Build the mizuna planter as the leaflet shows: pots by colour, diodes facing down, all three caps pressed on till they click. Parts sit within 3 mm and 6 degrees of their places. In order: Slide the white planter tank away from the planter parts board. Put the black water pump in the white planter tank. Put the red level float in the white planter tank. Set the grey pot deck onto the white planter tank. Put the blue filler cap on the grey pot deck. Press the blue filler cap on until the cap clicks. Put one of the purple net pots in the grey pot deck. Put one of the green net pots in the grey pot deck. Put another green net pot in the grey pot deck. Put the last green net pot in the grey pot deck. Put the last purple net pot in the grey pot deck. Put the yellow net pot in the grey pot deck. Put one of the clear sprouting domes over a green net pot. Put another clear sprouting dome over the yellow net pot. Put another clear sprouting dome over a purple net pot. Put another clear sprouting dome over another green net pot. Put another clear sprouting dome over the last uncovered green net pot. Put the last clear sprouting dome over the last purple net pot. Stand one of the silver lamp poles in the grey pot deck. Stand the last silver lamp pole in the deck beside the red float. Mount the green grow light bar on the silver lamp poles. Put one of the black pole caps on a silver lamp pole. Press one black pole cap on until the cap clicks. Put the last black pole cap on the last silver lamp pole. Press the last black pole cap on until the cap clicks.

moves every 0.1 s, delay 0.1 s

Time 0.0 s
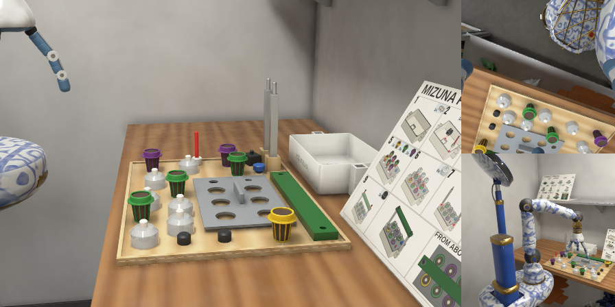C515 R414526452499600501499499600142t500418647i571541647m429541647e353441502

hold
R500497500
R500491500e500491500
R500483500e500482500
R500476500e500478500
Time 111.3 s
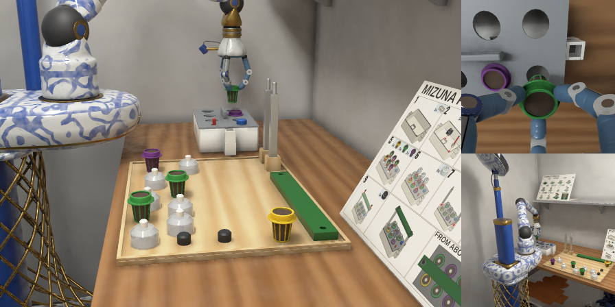C515 R503554649501600500541500591035t500476646i523514647m478513647e435453624

hold
R500505499502500499500
R500511498
R500515498502500499500
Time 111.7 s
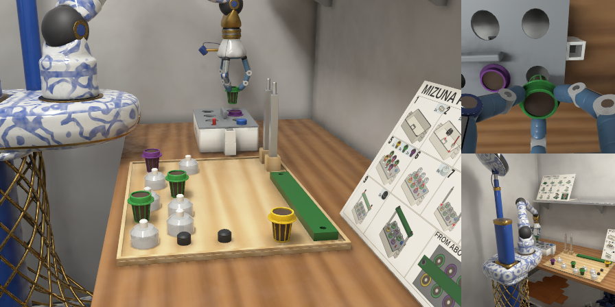C515 R503556649502600502541498591036t500476646i523514647m478513647e435452624

R500518500502500500500
R500518500
R500518500
R499516500
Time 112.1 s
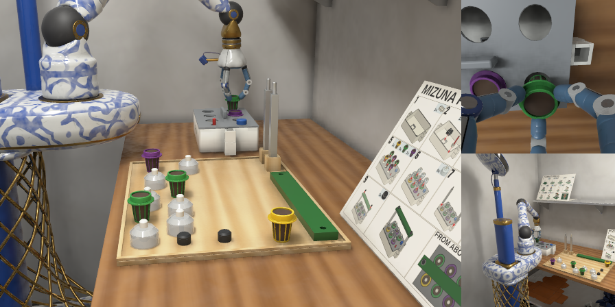C515 R503563649501600503541496591036t500476646i523514647m478513647e438455625

R500513500i488495495m512496496
R500511499
R500509500
R499506500
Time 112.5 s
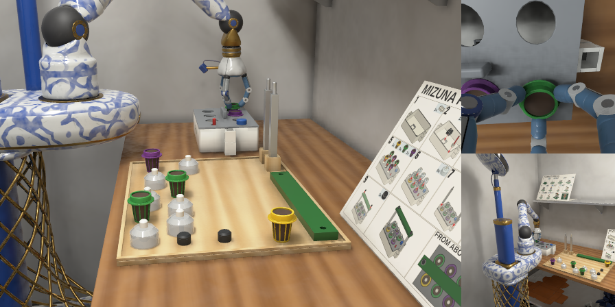C515 R503569649501600503541496591036t500476646i523515647m478514647e440457626

R500504500
hold
R500501500
hold
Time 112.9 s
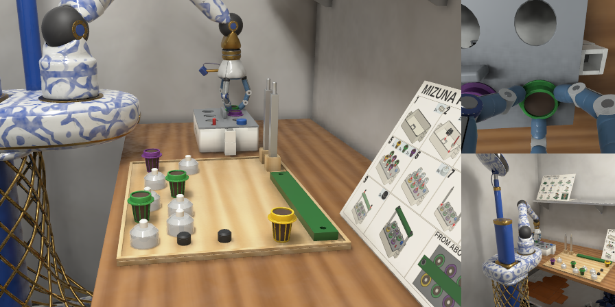C515 R503571649501600503541496591036t500476646i523515647m478514647e440458626

hold
R500499500t500504499i491496497m509497497
Rt500502500i497498499m503499499
R500498499t500499500i501500500m499500500
Rt500499500i501501500m499501500
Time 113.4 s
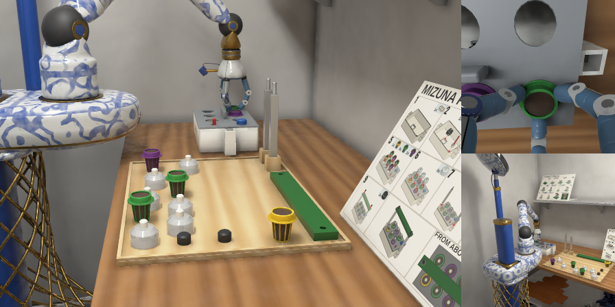C515 R503571649501600503541496591036t500476646i523515647m478514647e440458626

R500498500t500498499i502501500m498501500
R500497500t500498500i502501500m498501500
R500496500t500494500i505503500m495503500e496499502
R500496500t500492501i506503500m493503500
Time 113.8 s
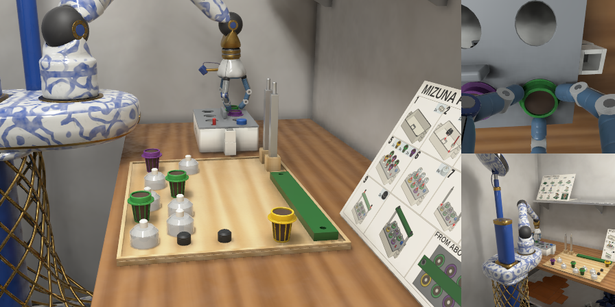C515 R503570649502600504541496591040t500474646i525516647m476515647e440458626

Rt500493500
Rt500495500i502500499
Ri501500500
Rm500500499
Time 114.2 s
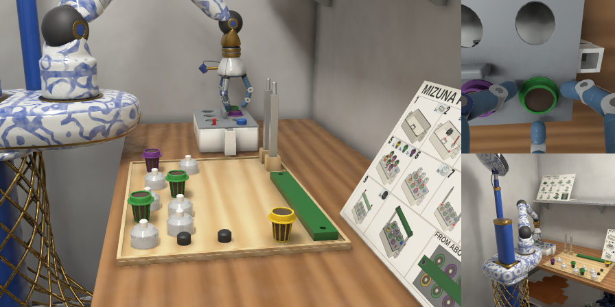C515 R503569649501600504541496591054t500466647i530518647m470518647e439458627

R500498499t500498500i502501500m498501499
R500490498
R499482495m498501500
R496478483
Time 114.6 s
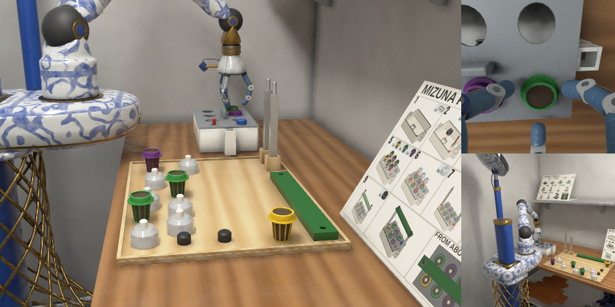C515 R503566648502600504541496591058t500463647i532519647m468519646e439457626

R493477470
R491480458
R490484451499500500500
R489489447e492479477
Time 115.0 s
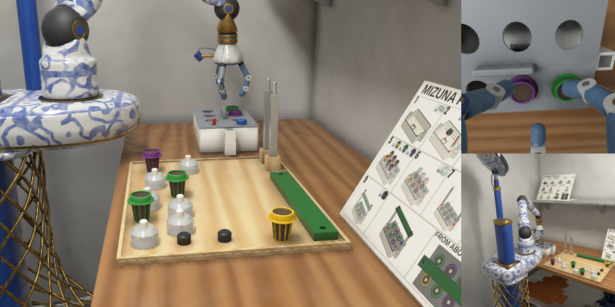C515 R500557635502600504541495591059t500463647i532519647m468519647e435447618

R489492446
R489494446
R489495446499500501500
R488497446
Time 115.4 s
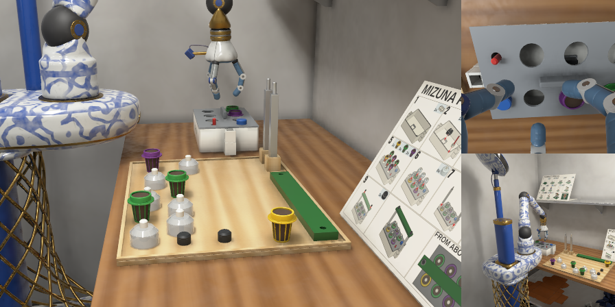C515 R495554612502600504541496591059t500463647i532519647m468519647e433438607

R488498446498500501500
R489499446e499493481
R489500446e501494482
R489501446
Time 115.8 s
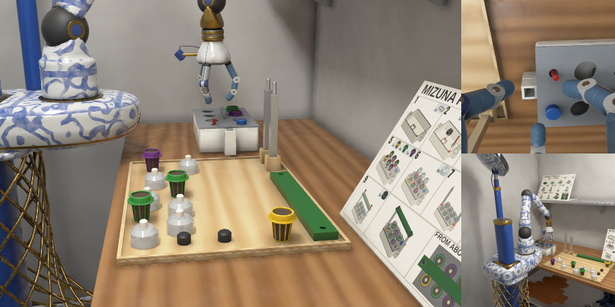C515 R490553589502600503541497591059t500463647i532519647m468519647e432433596

R489502446
R489503446498501501500
R489503446
R489503446
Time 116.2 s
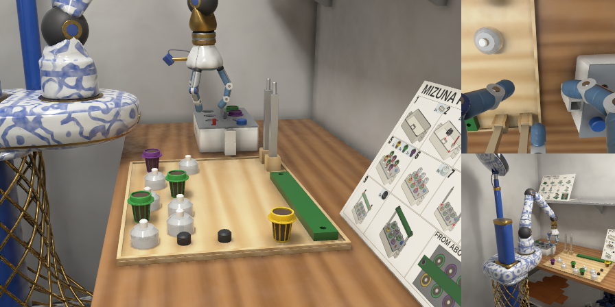C515 R485554566501600502542498591059t500463647i532519647m468519647e433431587

R489504446e510503482
R489506447e513505483
R489506447498500500500e515506481
R488507446
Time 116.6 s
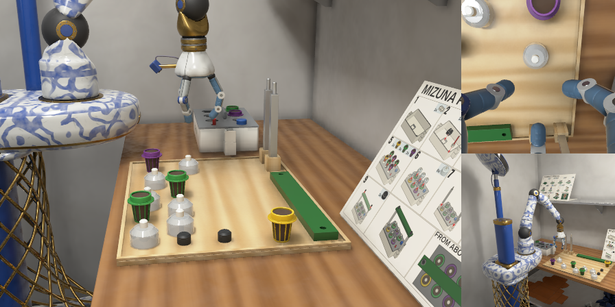C515 R480556543501600502542498591059t500463647i532519647m468519647e438432578

R488508446
R489510447
R489512449499500501500
R490513453
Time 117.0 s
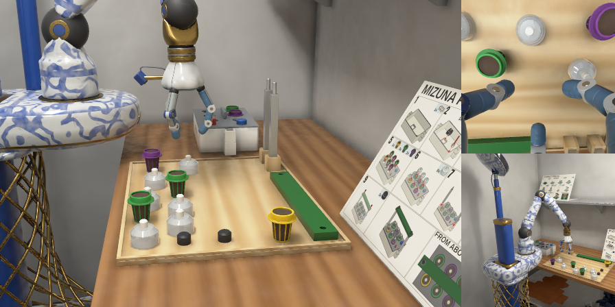C515 R476560520501600501542498591059t500463647i532519647m468519647e445436566

R492515459498500500500
R494516471e513514481
R496515483
R498509493
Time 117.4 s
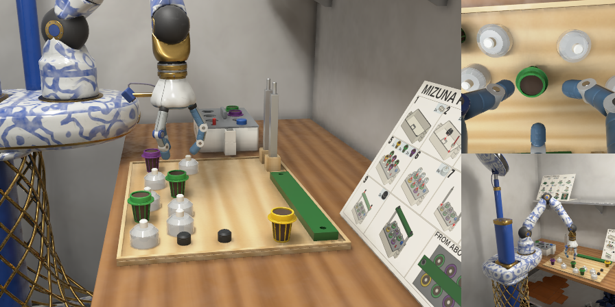C515 R473566505500600501542499591059t500463647i532519647m468519647e451442555

hold
R500499500
hold
R501501500
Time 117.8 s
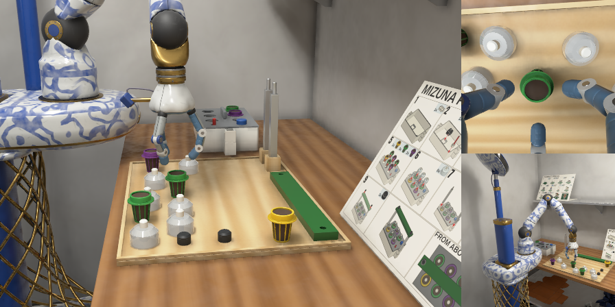C515 R472568503500600500542500591059t500463647i532519647m468519647e452444553

R502507499
R504513499
R504517499500500499500
R501518500
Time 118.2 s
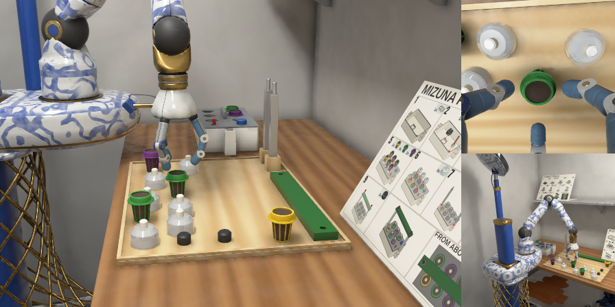C515 R473572503500600500541500591059t500463647i532519647m468519647e454445552

R499515500
R500510500
R500505500
hold
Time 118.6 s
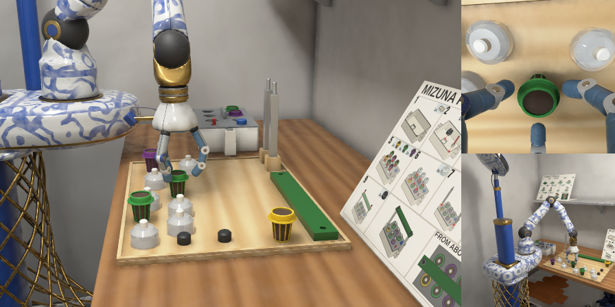C515 R473578503501600500542500591059t500463647i532519647m468519647e456449548

hold
hold
Rt500505500i496497500m504497500
hold
Rt500505500
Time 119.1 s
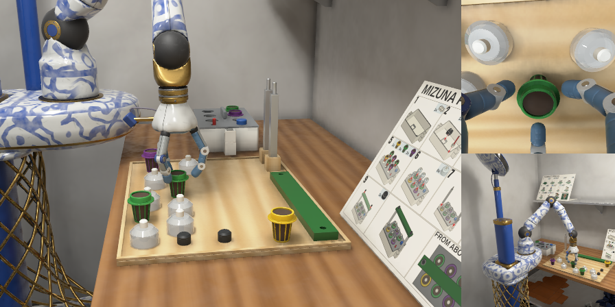C515 R473578503501600500542500591055t500465647i531518647m469518647e456449548

Rt500505500i496498500m504498500
Rt500505500i496498500m504498500
Rt500505500i496498500m504498500
Rt500505500i496498500m504498500
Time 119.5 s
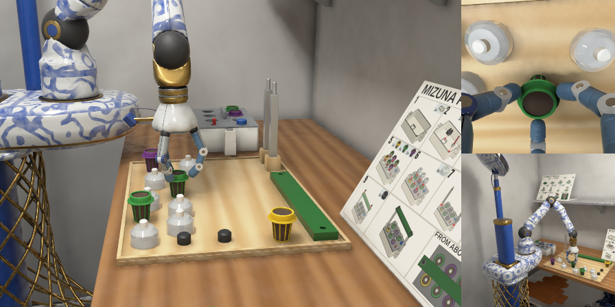C515 R473578503501600500542500591044t500471646i526515646m474515646e456449548

Rt500505500i496498500m504498500
Rt500505500i496498500m504498500
Rt500499500i496497500m504498500
Rt500503499i497497499m503498499
Rt500507497i491495496m509495496
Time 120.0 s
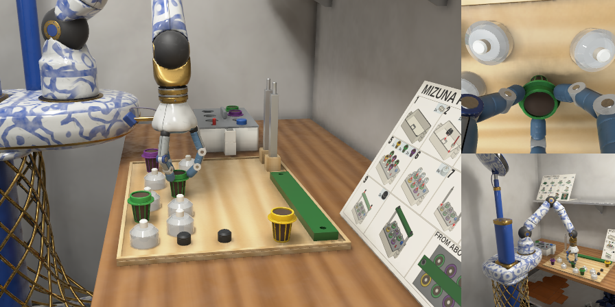C515 R473578503501600500542500591037t500474647i524514647m477513647e456449548

Rt500512495i487493494m513493494
Rt500512495i486492494m514492494
hold
Ri486492494
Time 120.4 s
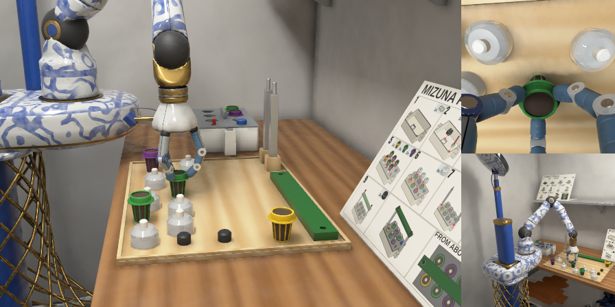C515 R473578503501600500542500591035t500476646i523513647m477513647e456449548

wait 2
R500493501
R501486503
R501481513500502500500
R502480524500505500500
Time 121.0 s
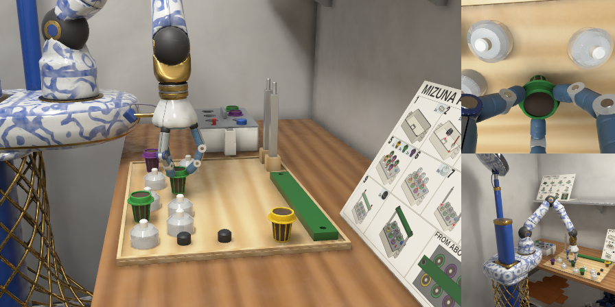C515 R474575504501600500542500591035t500476646i523513647m477513647e455447549

R504480537500508500500e490484536
R505480546500509501500
R505482550500511501500
R504484551501512500500
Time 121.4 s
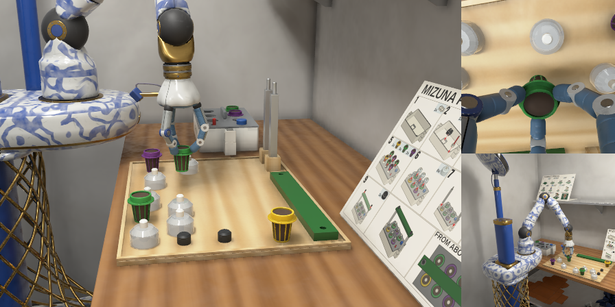C515 R475566518501600499551500586035t500476646i523513647m477513647e450440563

R505486551501512500500
R505486552501513501500e481490534
R505487552501514501500e480492533
R505488552501514500500e479493529
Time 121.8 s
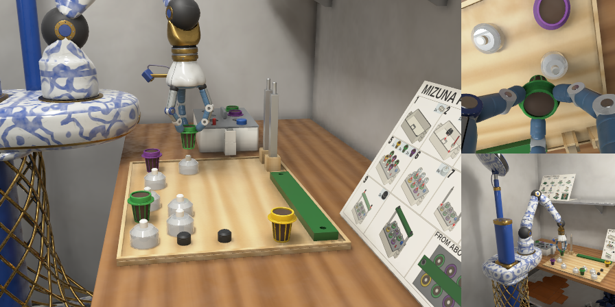C515 R477560540501600499566500575035t500476646i523513647m477513647e441434578

R504489552501514500500e478495526
R505490553501515500500e479497524
R505491553502515500500e480499523
R505491553502515501500
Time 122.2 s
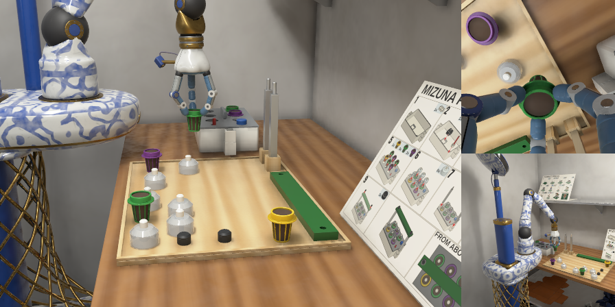C515 R479555562501600499580500559035t500476646i523513647m477513647e431432591

R505491552501514501500t500510497i485493494m515492493
R505492553501514500500
R505493553501514500500
R504494553501514500500e488507525
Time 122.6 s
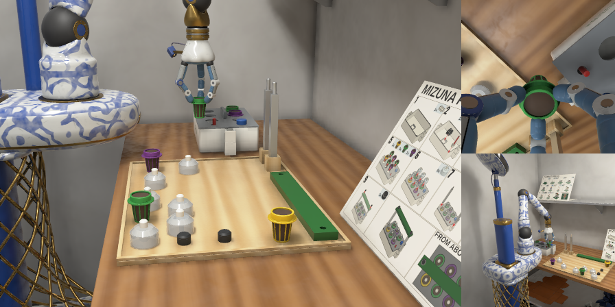C515 R481551585500600499591500541035t500476646i523514647m477513647e424432601

R505495553501513500500e489510527
R505496553501512500500e490511526
R505498552501511500500e493513525
R505501550501510500500e495515525
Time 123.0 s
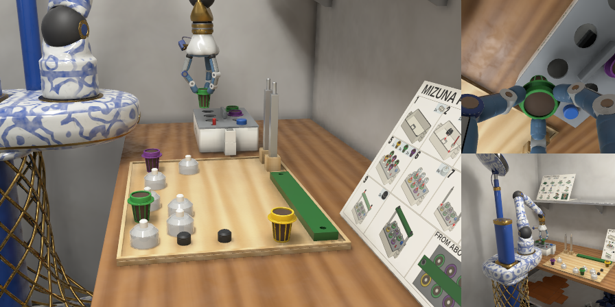C515 R483549608500600499597500522035t500477646i523514647m477513647e419436612

R504504543502507500500e498515522
R503507534502505500500e500513517
R503510521501503500500
R502510511
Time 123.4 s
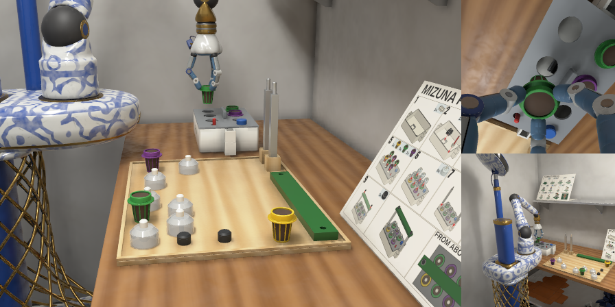C515 R484551626500600500599500511035t500477646i523514647m477513647e417442622

R501507505
hold
hold
hold
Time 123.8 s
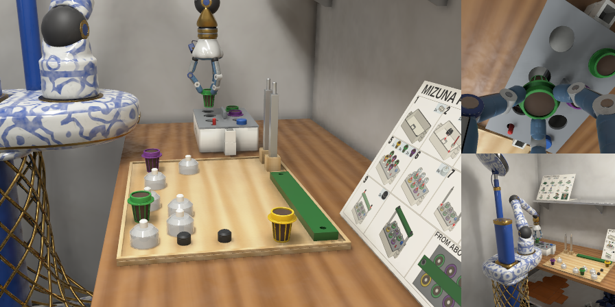C515 R485554629500600500600500510035t500477646i523514647m477513647e418445624

R501505500
R502511500
R502516500
R501518500
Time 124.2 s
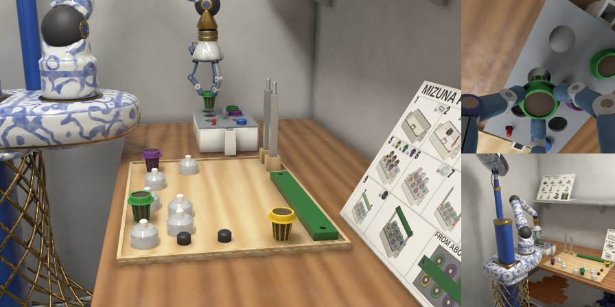C515 R485556629500600500600500510035t500477646i523514647m477513647e419446625

R501519500
R500518500
R500516499500501499500
R499514500
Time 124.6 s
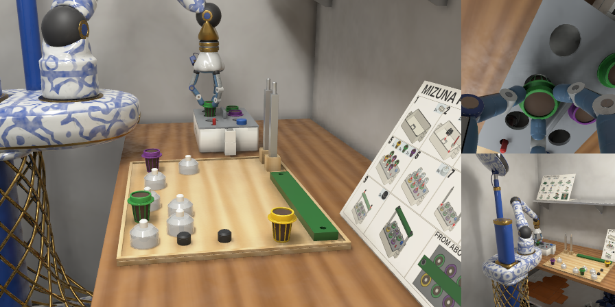C515 R486564629500600500600500510035t500477646i523514647m477513647e423449628

R500511500t500509496i484494493
R500509500
R500507499
R500505500
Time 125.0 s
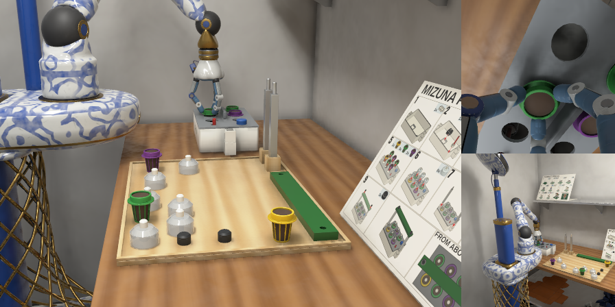C515 R485569629500600500600500509035t500477646i523514647m477514647e425452629

hold
hold
R500500500t500507498i489495495m512494495
Rt500502500i496498499m504498499
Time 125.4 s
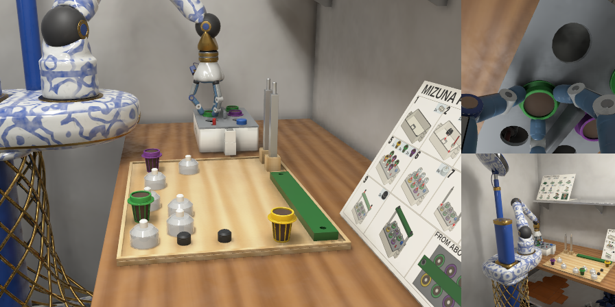C515 R485571629500600500600500509035t500477646i522514647m477513647e426452629

R500499500t500499500i501500500m499500500
R500498500t500499500i501501500m499501500
R500498500t500498499i502501500m498501500
R500497500t500498500i502501500m498501500
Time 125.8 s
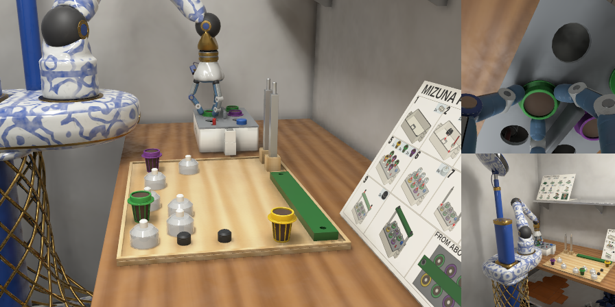C515 R485570629500600500600500509038t500475647i524515647m476514647e426452629

R500496500t500493500i505503500m495503500
R500496500t500491500i506503500m494503500
hold
Rt500496500i503501500
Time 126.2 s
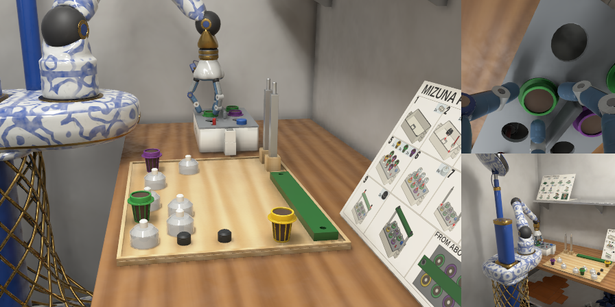C515 R485569629500600500600500509050t500467646i528517647m471516647e425451629

hold
hold
R499492497t500498500i502501500m498501500e495498500
R499484491
R496483479t500498500
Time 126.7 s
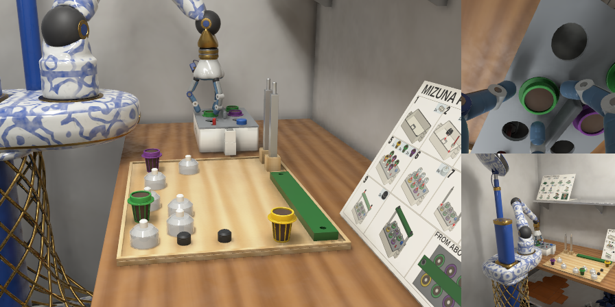C515 R485568629500600500600500509055t500465646i530518647m469517647e424451629

R494486466
R493489455
R493490449
R492492447e504485477
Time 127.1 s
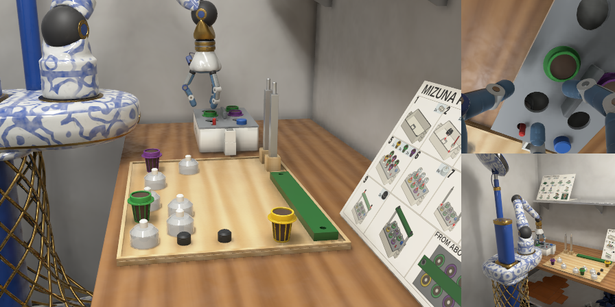C515 R483561616501600500600499509058t500463646i532519647m467518647e423443621

R491494446
R491496446
R492496446
R492497446
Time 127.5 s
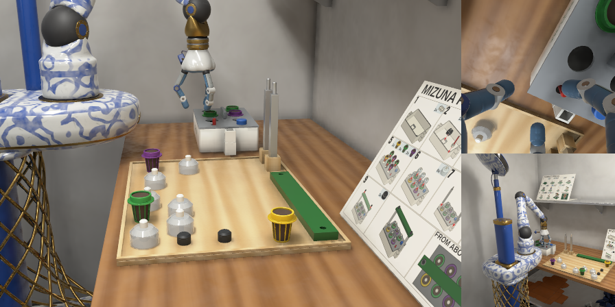C515 R480559593501600501600499509059t500463646i532519647m467518647e426437609

R491497446e510495479
R492498446
R492499446
R492499445
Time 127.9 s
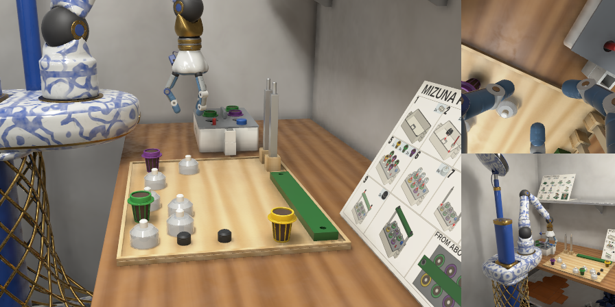C515 R476557570500600501600499509059t500463646i532519647m467518647e430433598

R492499445
R492500446498500500500
R492500446e519504479
R491500445e521506477
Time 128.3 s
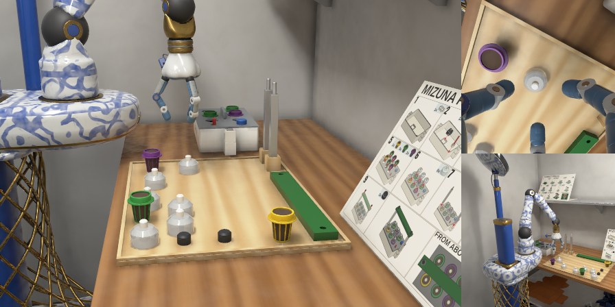C515 R472557547501600501600499509059t500463646i532519647m467518647e436433587

R491501445e521508474
R491502446
R492502447
R492502447
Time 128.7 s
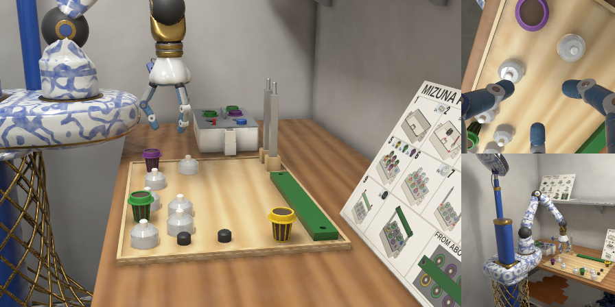C515 R468558524500600501600500509059t500463646i532519647m467518647e445436575

R491503446
R491504447e517516466
R491505447e516519466
R492507447
